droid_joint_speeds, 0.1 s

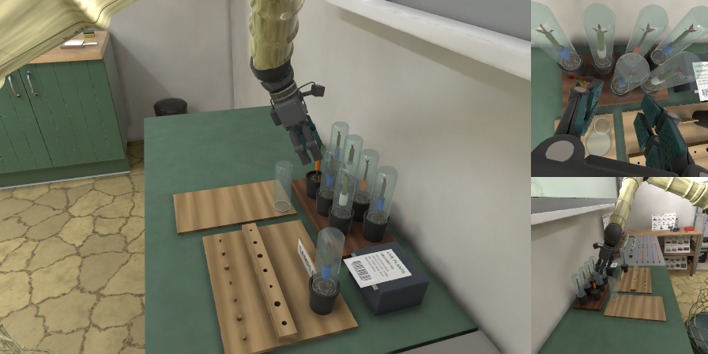R joints 125 34 30 99 -92 -59 -65, 827 -364 205, 24 -37 -90, -85 -53 -1, 57. Torso joints 719. Base. Camera 133 -760 644, 66 51 -55, 62 -79 1

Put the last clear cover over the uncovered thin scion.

[0.02, -0.28, 0.00, 0.31, -0.33, -0.17, 0.66, 0.49, -0.002, 0.000, 0.000, 0.00]
